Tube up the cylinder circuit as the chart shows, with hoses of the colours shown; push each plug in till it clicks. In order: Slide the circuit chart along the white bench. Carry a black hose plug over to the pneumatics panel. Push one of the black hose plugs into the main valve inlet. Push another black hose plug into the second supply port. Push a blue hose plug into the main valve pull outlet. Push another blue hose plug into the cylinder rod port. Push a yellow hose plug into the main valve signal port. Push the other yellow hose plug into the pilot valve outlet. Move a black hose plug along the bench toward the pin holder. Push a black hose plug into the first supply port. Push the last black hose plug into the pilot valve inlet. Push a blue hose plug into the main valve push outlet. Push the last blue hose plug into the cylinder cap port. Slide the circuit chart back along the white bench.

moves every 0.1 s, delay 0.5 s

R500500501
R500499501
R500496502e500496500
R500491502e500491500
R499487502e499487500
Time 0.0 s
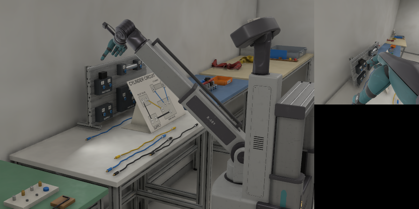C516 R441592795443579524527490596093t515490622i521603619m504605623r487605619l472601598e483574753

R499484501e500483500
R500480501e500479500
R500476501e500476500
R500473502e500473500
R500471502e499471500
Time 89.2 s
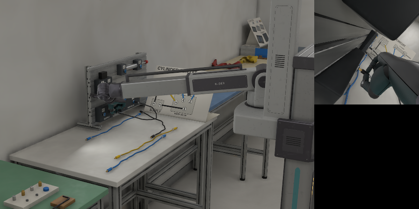C516 R445683859504596527545474585000t519539604i519558604m507532569r492529564l483531556e458638815

Rt502515490
Rt503516489i504485488
Ri504484487
Rt503516488
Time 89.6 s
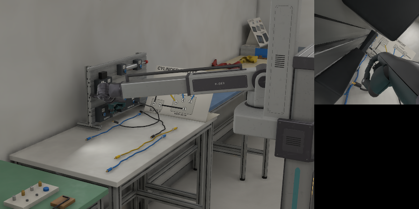C516 R445683859504596527545474585000t519544600i521554602m507532569r492529564l483531556e457638815

Rt503514490i504486489m500500499r500500498l500500499
R506500497500499501500t502510492i503490491m500500501r500500499l500500501
R515501492499497502500t501499498i501500497m500500503r500501506l501499504
R516504490498494503500t499487503i499512502m500502510r499502512l500501508
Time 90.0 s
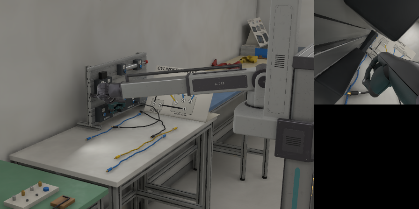C516 R445683859504596527545474585000t518545601i520553602m507532570r492529564l483531557e457638815

R511506491496490505500t499483504i498515503m499504515l500501509
R506507493495488507500l500501507
R504509494495488508500t500492502i499505502m500503508r500501504l500502507
R503510494495488507500t501498500m500501503l500501502
R503510496495489506500l500501502
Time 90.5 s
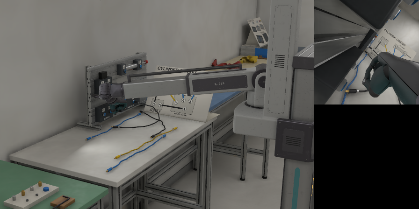C516 R447683857503596526544475586000t517545600i520554601m507532571r492529565l483530557e462638814

R502509497495490506500l500501502
R501509497495491506500t500501500l500500503
R501509497496492505500
R500508498496493504500
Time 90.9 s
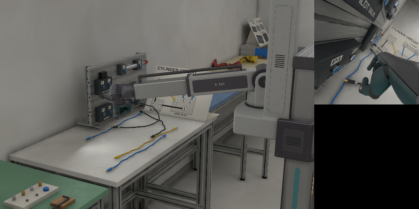C516 R450687853489598519531485594009t517528604i518568604m506536585r491531576l483531567e475639811

R500506499497494503500
R500506500497495502500
R500504500498496502500
hold
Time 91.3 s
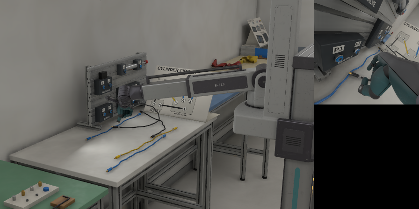C516 R451691850478597510517494598009t518528604i518568605m506536587r491531578l482532569e484640813

hold
hold
hold
hold
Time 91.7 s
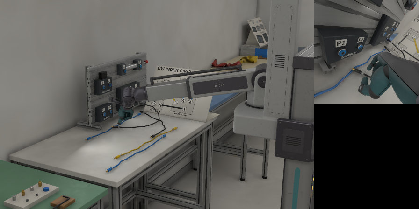C516 R451694849473596503507499600008t518529604i518568605m506536587r491531579l482532570e489642814

hold
R494507507
R488514513
R487516513
R491515509
R496514505499500500500
R499512502
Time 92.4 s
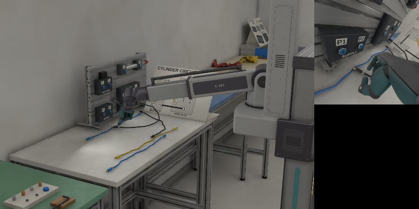C516 R450695849472596502506500600008t518529604i518568605m506536587r491531579l482532570e490642814

R500506501500500500500
hold
Rt500504499i500498499m500500499r500500498l500501500
Rt501509496i501492496m500498496r500499496l501500497
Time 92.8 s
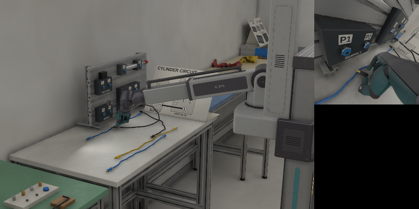C516 R446701853472596502506500600008t518529604i518568605m506536587r491531579l482532570e485648819

Rt501514494i502486493l501499496
R500502501m500498496r500499496l502499496
R500503501t499492503i499506504m500501503r500501502l500501502
Rt498490503i498509505m500501503l500501502
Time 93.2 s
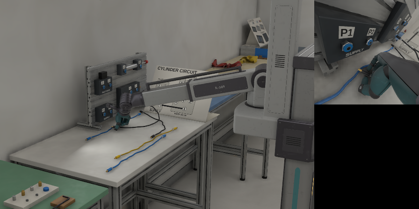C516 R445704854472596501506500600008t518529604i518567605m506536587r491531579l482532570e484650819

Rt498489504i498509505l500500504
Rt498491504i498509505m500501502l500501502
Rt498493502l500501502
R499501501i498508504
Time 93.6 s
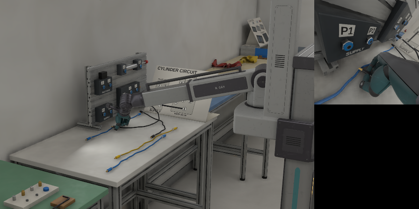C516 R445704854472596501506500600000t519537601i519559601m506534582r491530575l483531566e484651819

hold
Rt500498501l500500501
Rt501501500
Rt501503500
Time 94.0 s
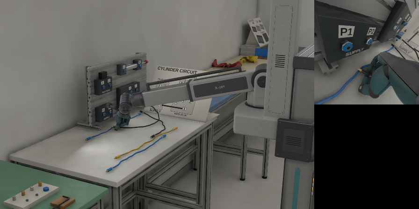C516 R446704854472596501506500600006t518529603i518564604m506536586r491532578l483532569e484651819

R500503502
R500505502t501503500
R500506502
R500506501t500502499
hold
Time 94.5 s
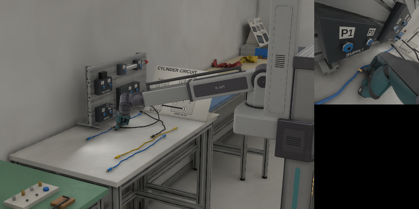C516 R445704853472596502506500600011t517525604i518567605m506536587r491532579l482532570e484650819

Rt500502500
Rt500501501i499505504
Rt500501501i500500502
Rt500504501i500496501
Ri500496500
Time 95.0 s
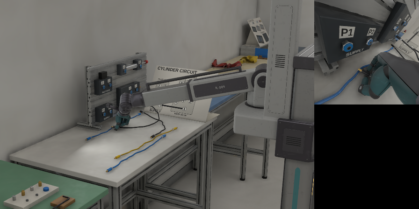C516 R445704854472596502506500600007t518529603i518566604m506536587r491532579l482532570e484651819

Ri500496500
Ri500496500
Rt499502501i500496500
Ri500496500
Rt499503501i500496500
Rt500502499i501497498m500500499r500499498
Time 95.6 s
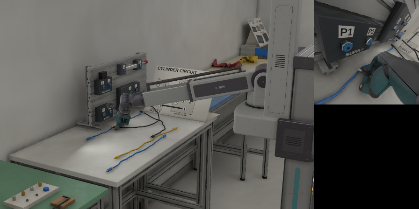C516 R446704854472596502506500600002t518533603i518563604m506536587r491532579l482532570e484651819

Rt500507497i501493496m500498496r500499496l501499497
Rt501512494i503489493l501499496
Rm500498496r500499496l502499496
Rt501512495i503488493m500498496r500499496l502499496
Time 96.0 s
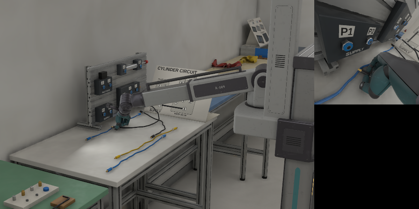C516 R446704853472596501506500600000t518535603i519559604m506536587r491532579l482532570e484651819

Rm500498496r500499496l501499496
Rm500499496r500499496l501499496
Rm500499496r500499496l501499496
Rm500499496r500499496
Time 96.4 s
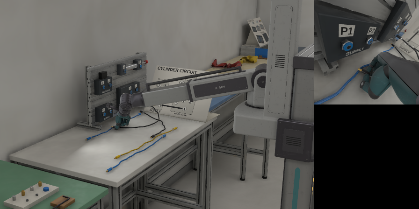C516 R445704854472596501506500600000t518537602i519558603m506535584r491531576l483531567e484651819

R500503502500500501500t501515492i504484489m500499496r500499496l500500498
R500500502500501503500t501517490i504482487m500499496r500499496
R500496501500502506500m500500496r500499496l500501499
R500490501501502509500r500500496l500501499
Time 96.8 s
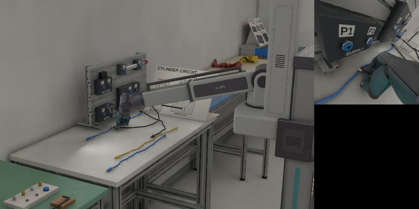C516 R445704853472596501506500600000t519537602i519558603m507533579r492530572l484530562e484651819

R502485500502504509500t502512493i503486491m500500497r500500496l500501498
R506482499504507506500t502508496i502491495m500500496r500500496l500501498
R510481498505510502500t501507496m500500497
R514482497506513496500r500501497
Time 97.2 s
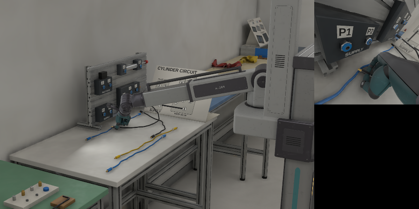C516 R445704854469595502507500600000t518538603i519557603m507532574r492528568l483530559e485651819

R516484496506514492500t501510494i500488492l501500501
R515486496506513491500t502512492i500486490r500501499
R513487497505511491500t503514491i501484488
R511489498504511491500t503516489i504483487m500500501
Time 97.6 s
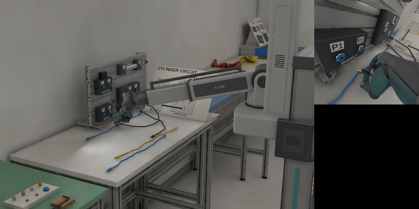C516 R447697853460591509515497599000t518537603i521558604m507532570r492528564l483531556e489648816

R510491498503510492500t503518488i505482486
R508492499502508493500i504482486
R507493499502507494500
R506495499501506494500t502517489i504483487
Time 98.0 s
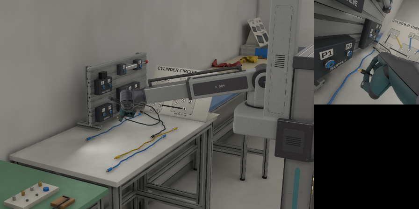C516 R454690852472593524533486593000t518537603i519558604m507532569r492529564l483531556e487644809

R505497500501505496500t502515491i503484489
Rt501511494i502488492m500500499
Rt501507496i501491495
hold
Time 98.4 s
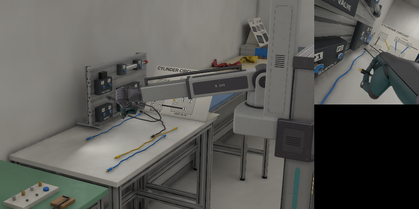C516 R459685851486594531543478587000t518537603i519557604m507532570r492529564l483531556e482641806

hold
hold
hold
hold
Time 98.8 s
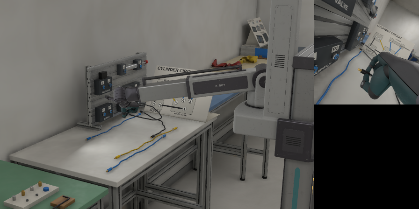C516 R460684851492594533547474585000t518537603i520558604m507532570r492529564l483531556e479641806

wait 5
R492500506
R483500510500499500500
R480500512
R481499512500499501500
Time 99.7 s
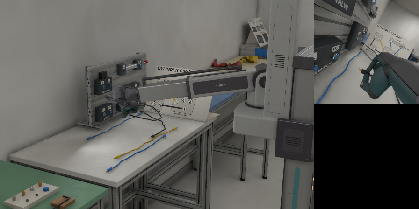C516 R460684851492594533547474585000t518537603i519558604m507532569r492529564l483531556e479641806

R483499510
R485500508500499500500
R488500507500499500500
R491500506500499501500
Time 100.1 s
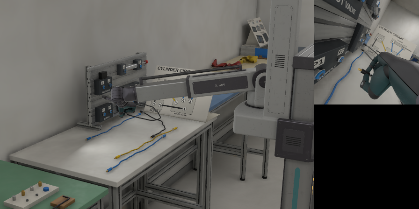C516 R456684853492594533546474585000t518537603i519558604m507532569r492529564l483531556e475641807

R495500504
hold
hold
hold
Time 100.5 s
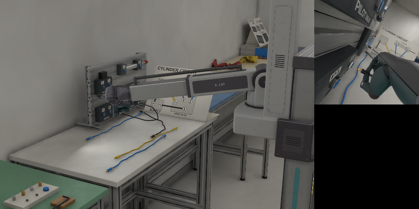C516 R448684857491594533545474585000t518537603i519558604m507532569r492529564l483531556e468641811

hold
hold
hold
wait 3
R499499502
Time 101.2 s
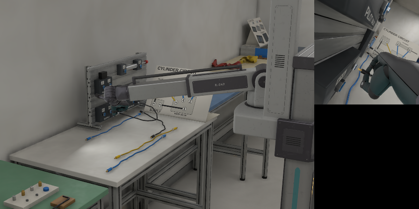C516 R446684858490594533545475586000t518537603i519558604m507532569r492529564l483531556e466641812

R497499503
hold
R498500502
R498500502
hold
R499500502
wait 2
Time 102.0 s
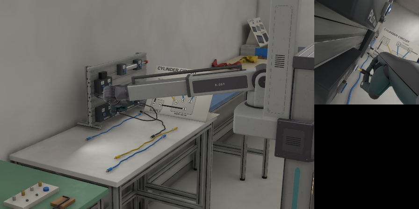C516 R446684859490594533545475586000t518537603i519558604m507532569r492529564l483531556e465641813

R500499501t502509495i503488492m500501501
Rt501507496i502490493
R500500501
hold
